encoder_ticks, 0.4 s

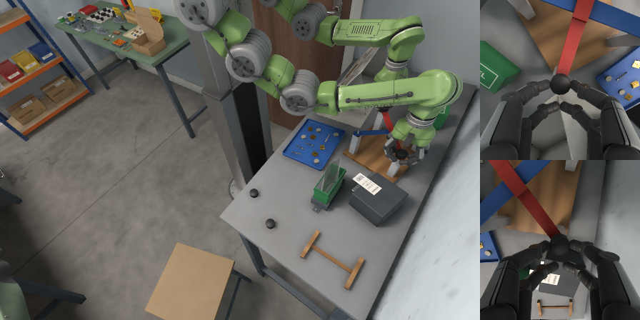R joints -23 31 7 65 133 130 153, 566 6 136, 0 0 -100, 100 4 0, 28, tips 18 -22 147, 18 22 147, -18 11 144, -18 -10 144. L joints 1 -39 82 56 137 123 -173, 424 207 135, -1 0 -100, -62 -78 0, 28, tips 19 22 147, 18 -22 147, -18 -7 142, -18 8 142. Torso joints 819. Base. Camera 601 -597 817, -51 36 -78, 74 65 -18
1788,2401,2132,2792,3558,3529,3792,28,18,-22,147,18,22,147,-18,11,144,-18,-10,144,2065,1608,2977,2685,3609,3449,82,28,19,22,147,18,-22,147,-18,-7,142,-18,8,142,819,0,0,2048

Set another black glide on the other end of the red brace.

1789,2415,2145,2759,3563,3522,3531,35,18,-27,147,18,26,147,-18,18,144,-18,-17,144,2052,1612,2956,2724,3587,3483,340,35,19,27,146,18,-27,147,-18,-15,143,-18,16,143,817,0,0,2048
